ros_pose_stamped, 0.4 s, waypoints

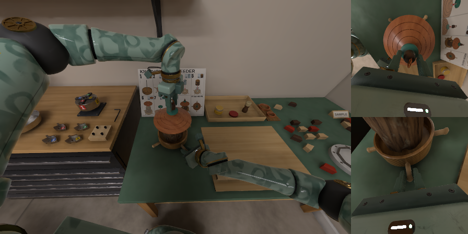R 458 23 30, 53 55 -64, 73 -69 1, 20. L 533 102 239, 1 -1 -100, 96 -28 1, 40. Base. Camera 149 15 552, 71 13 -70, 18 -98 0
right_pose: {position: {x: 0.4578, y: 0.0230, z: 0.0304}, orientation: {x: -0.832, y: -0.359, z: -0.391, w: 0.164}}
right_gripper: {position: 0.0204}
left_pose: {position: {x: 0.5334, y: 0.1024, z: 0.2387}, orientation: {x: 0.800, y: 0.600, z: 0.001, w: 0.007}}
left_gripper: {position: 0.0402}
base: {forward: 0.0000, left: 0.0000, turn_left: 0.000}

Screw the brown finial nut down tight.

right_pose: {position: {x: 0.4577, y: 0.0230, z: 0.0304}, orientation: {x: -0.831, y: -0.359, z: -0.391, w: 0.164}}
left_pose: {position: {x: 0.5335, y: 0.1023, z: 0.2381}, orientation: {x: 0.444, y: 0.896, z: -0.001, w: 0.008}}
